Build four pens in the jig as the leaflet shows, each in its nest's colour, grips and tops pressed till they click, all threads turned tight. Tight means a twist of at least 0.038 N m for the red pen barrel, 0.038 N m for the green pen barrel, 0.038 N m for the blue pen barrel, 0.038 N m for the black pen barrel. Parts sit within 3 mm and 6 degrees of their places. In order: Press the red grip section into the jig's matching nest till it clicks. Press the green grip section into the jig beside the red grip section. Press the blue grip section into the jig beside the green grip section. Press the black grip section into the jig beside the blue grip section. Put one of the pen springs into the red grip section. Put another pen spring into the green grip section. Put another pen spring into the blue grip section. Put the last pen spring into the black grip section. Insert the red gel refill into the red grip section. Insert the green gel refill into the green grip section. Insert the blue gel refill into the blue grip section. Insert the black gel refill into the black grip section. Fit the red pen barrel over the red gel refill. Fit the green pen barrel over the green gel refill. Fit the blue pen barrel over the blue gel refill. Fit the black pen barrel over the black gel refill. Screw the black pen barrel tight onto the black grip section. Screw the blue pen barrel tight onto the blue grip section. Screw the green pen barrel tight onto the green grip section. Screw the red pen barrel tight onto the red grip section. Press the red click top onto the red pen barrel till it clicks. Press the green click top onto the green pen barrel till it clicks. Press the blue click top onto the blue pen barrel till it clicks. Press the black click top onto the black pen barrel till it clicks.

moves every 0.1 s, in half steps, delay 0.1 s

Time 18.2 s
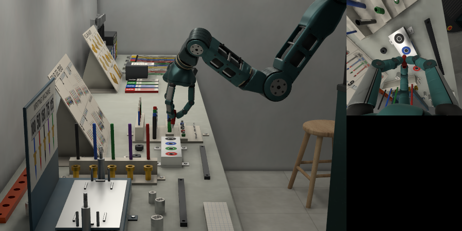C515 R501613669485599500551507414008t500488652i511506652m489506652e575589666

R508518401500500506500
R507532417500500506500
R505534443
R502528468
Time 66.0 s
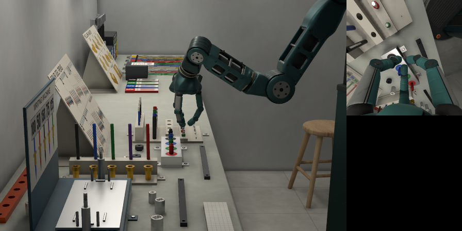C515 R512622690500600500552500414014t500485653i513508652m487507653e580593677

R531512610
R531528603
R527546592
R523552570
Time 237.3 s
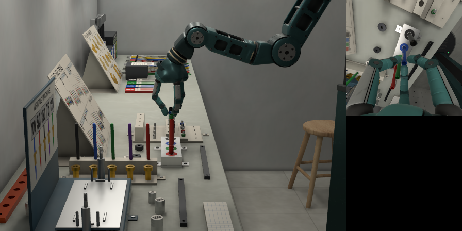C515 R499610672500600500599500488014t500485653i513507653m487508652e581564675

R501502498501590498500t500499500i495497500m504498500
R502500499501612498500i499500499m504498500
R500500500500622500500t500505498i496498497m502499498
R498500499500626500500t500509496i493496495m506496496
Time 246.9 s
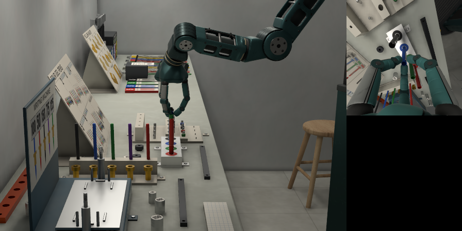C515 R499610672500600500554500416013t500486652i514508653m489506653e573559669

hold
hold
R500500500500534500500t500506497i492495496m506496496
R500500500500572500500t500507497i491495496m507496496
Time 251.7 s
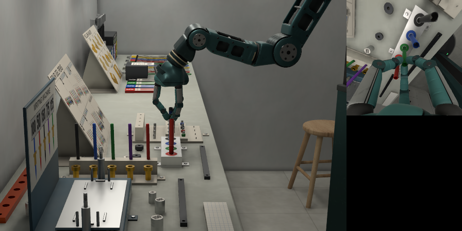C515 R499610659500600499599500483008t500488653i511506652m489507652e580563670

R502500499501612498500
R501500498502622501500t500507497i493495496m507495496
R501500498502624501500t500508496i492495495m508495495
R501500498501626498500i492495495m509495495
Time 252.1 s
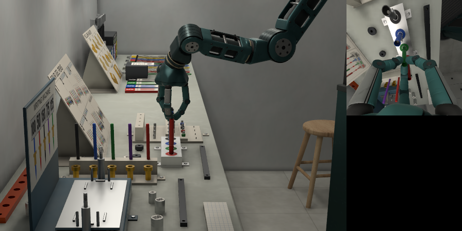C515 R499611659500600499554500416008t500488653i511506652m489506652e572557664

R501500498501626498500i492495495m508495495
R501500498501624498500t500504498i496497498m504497498
R500500500501620498500t500499500i500500501m500500501
R500498500501584498500i501501500m499501500
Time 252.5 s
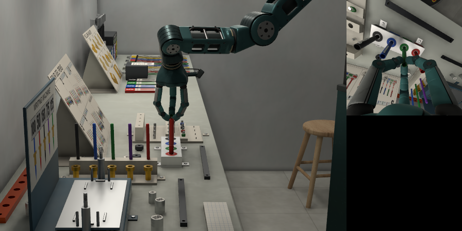C515 R499611659499600500470500405009t500488653i511507652m489507652e556542660

R500498500501506498500t500499500i501501500m498501500
R501500498498436499500t500498499i502501499m498501499
R502500499498396499500t500498500m497502500
R504500499500380500500t500494500i504503500m496502500
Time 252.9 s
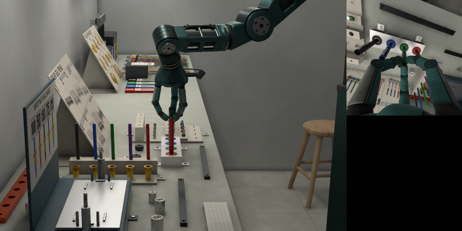C515 R499611659500600499485499401014t500485653i513508652m487508652e557543660

R504500501502374501500
R501500502502374501500t500497500
R499500502500376500500
R499500502500376500500
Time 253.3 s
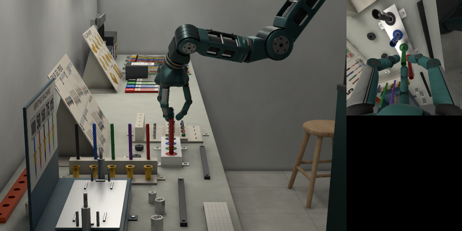C515 R499610659501600500575499434022t500480653i517510652m483510652e575560665

R501500502499376502500
R501500502499396502500t500506499i496498500m503498500
R499500502499440502500
R500500500500494500500t500505500i496498500
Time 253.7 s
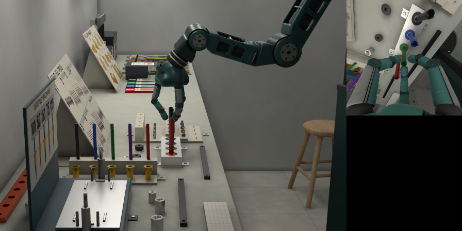C515 R499610659500600500600500498016t500485652i515508652m485509652e581564671

R500500500500548500500t500504500i496498500m503498500
R501500498500588500500t500500501i496498500m503498500
R500500500500612500500t500499500i496498500m503498501
R500500500501622498500t500502499i499499499m501500500
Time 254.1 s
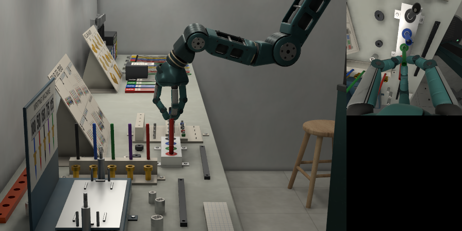C515 R499610659500600500586500448011t500485653i511506653m488507653e577561667

R500500500500624500500t500506497i496498497m504498497
R498500499500624500500t500510496i493496495m508495495
R498500499500624500500i492495496m509495495
R498498499500624500500t500504498i496497498m504497498
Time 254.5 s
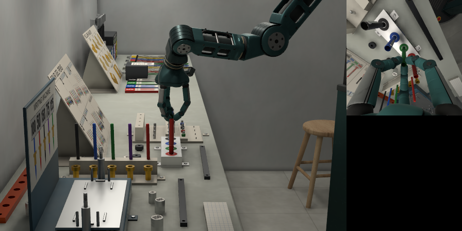C515 R499611659500600499514499401008t500487652i510506651m489507652e565551661

R500498500500622500500t500499500i500500501m500500501
R499498502501590498500t500498500i501501500m498501500
R499498502501514498500t500498500i502501500m498501500
R500500500500440500500t500498500i502501500m498501500
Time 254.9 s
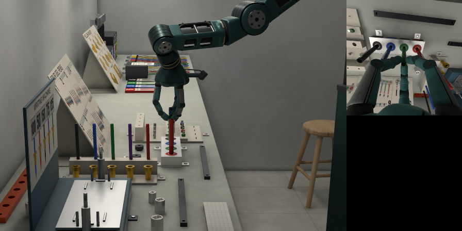C515 R498610659500600500460500408013t500485653i512507652m487507652e554539660

R502502499500396500500t500497500i502501500m497502500
R504500499500380500500t500496500i503502500
R504500501502376501500m498501500
R501500502501374502500i503502500
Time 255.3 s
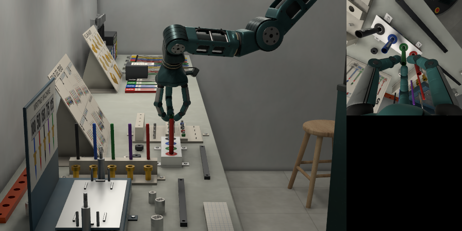C515 R499610659500600500538499407020t500481653i515508652m484509652e568554662

R501500502500376500500
R501500502500376500500
R501500502500376500500
R499500502499392502500t500505500i496498500m504498500
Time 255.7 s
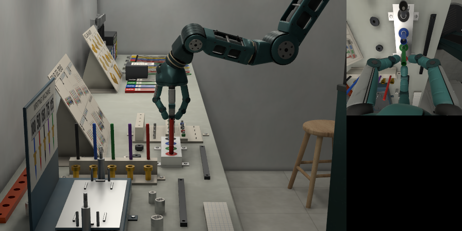C515 R499610659501600500592499461022t500480653i517510652m484509652e577561667

R498500501499434502500
R499502502499474502500t500506500i496498500m504498500
R500500500500494500500t500506500i496497500m504498500
Rt500501500i496498500m504498500
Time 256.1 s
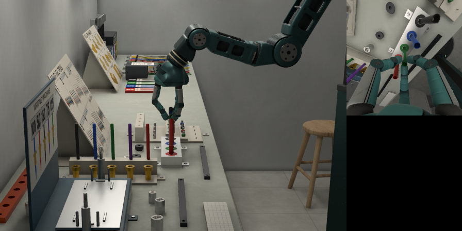C515 R499610659500600500600500501012t500486653i513507653m488507653e581564671

Rt500502499i499500500m501500500
Rt500505497i495497497m505497497
R502500501500514500500t500508497i493496496m507496496
R502500501500550500500t500507497i493496496
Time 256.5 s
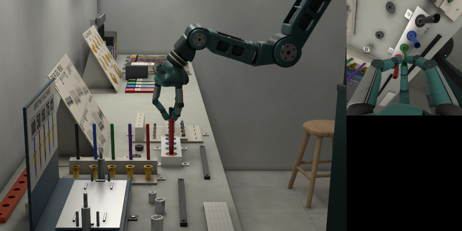C515 R499610659500600500600500497009t500487653i512507653m489506652e580564671

R502500501500586500500
R501500498500610500500i493496496m507496496
R501500498500620500500t500507496i492495495m508495495
R501500498500624500500t500508496i491495495m509495495
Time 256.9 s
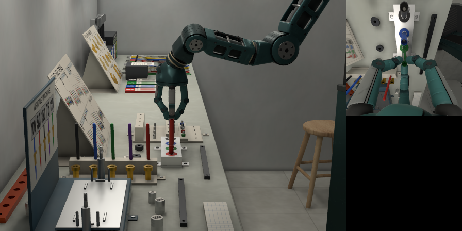C515 R499611659500600500581500441008t500488653i511506652m489506652e578561667

R500500500501624498500
R500500500501626498500
R501498498501626498500t500504498i495497497m505497497
R501498498501622498500t500501500i499499500m501499500
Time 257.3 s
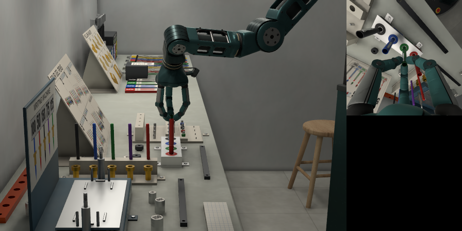C515 R499611659500600499494499400008t500488652i511506652m489506652e561547661

R500498500501594498500t500499500i501500500m499500500
R500498500500522500500t500499500i501501500m499501500
R500500500500448500500t500498499i502501499m498501499
R502500499500400500500t500498500i502501500m497501500
